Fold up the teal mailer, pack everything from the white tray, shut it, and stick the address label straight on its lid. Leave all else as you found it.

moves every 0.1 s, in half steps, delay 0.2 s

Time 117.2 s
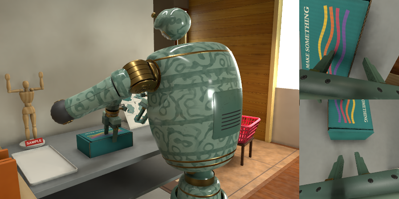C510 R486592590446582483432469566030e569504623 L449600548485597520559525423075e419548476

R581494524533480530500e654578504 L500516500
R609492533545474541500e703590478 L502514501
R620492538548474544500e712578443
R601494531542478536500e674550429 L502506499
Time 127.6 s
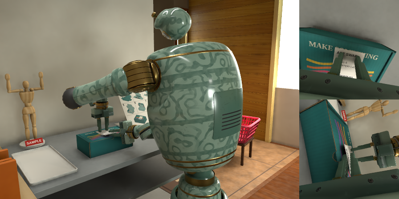C510 R448595554413517547488402515008e566592548 L436599572499600500579500561030e422539501

R538496483 L501510498
R558488501502502501500 L501496498
R577484523503502503500 L504480493
R584484543503502505500e580502542 L525474469
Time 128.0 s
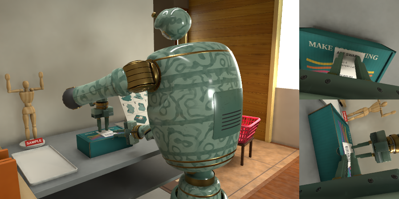C510 R455595550413518547488402515009e571593546 L436599572499600500579500561030e422539501

R578486558505502503500 L542484445
R573486567505502503500 L532506457
R570486571505502503500 L513522483
R568482570505502505500 L502526499
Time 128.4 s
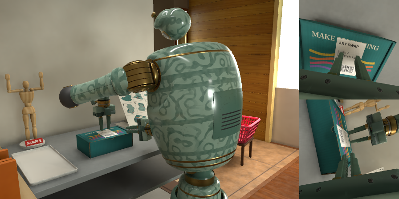C510 R473592561414515548490401512009e592593556 L442595564499600501579500561030e419538495

R569478568507502506500 L500522500
R569474568509502506500e572466557 L501512498
R562474564509502506500 L501510498
R537484541 L501494498
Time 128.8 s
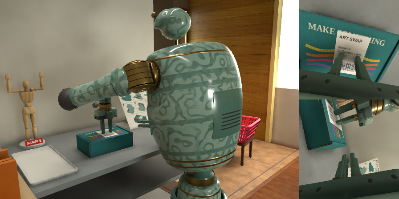C510 R488588576414510549494401509009e608587568 L442599564499600501579500561030e420539495

R511494513502500501532 L504478493
L523474469
L541484447
L532506459
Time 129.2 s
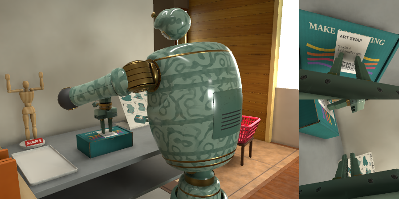C510 R495585583414507550495400506035e613584572 L443596563500600500579500561030e418537493

L510524484
L502528499
L502522501
L501514498
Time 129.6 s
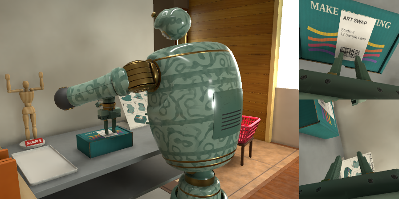C510 R495585583414507550495400506041e613584572 L448599556500600500579500561030e418539490

L501508498
L501488498
L497462495499498498529
L477436486
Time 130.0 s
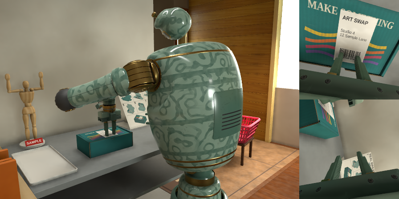C510 R495585583414507550495400506041e613584572 L448599556499600500579500561030e418539491

L450430470e481462456
L415448453
L390468439
L381478433
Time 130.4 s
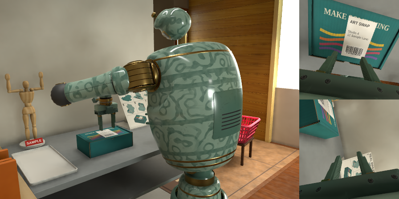C510 R495585583414507550496400506041e613584572 L441587552500600500579500562059e414531481

L379480432
L377480432499500502500
L388482437
L430488461
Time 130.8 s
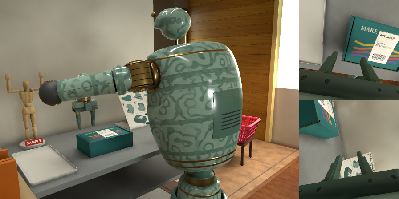C510 R495585583414507550495400506041e613584572 L415582537501600500579499562059e413527463

hold
R502500501 L500498500
hold
L501500498
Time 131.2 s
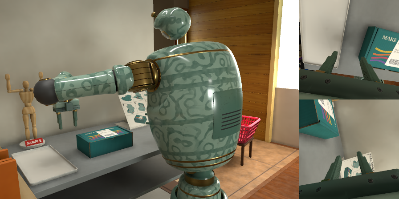C510 R495585583414507550495400506041e613584572 L403580530500600500579500561059e414526458

hold
hold
hold
hold
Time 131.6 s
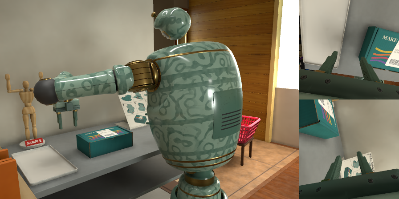C510 R495585583414507550495400506041e613584572 L403580530500600500579500562059e414526458

hold
hold
hold
hold
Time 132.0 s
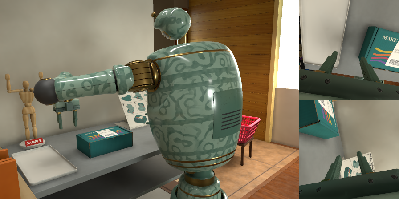C510 R495585583414507550495400506041e613584572 L403580530500600500579500562059e414526458

hold
hold
hold
hold
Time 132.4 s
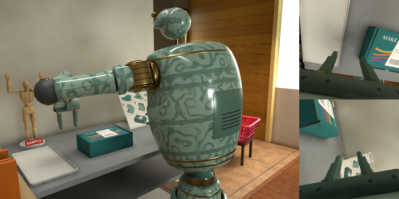C510 R495585583414507550495400506041e613584572 L403580530500600500579500562059e414526458

done
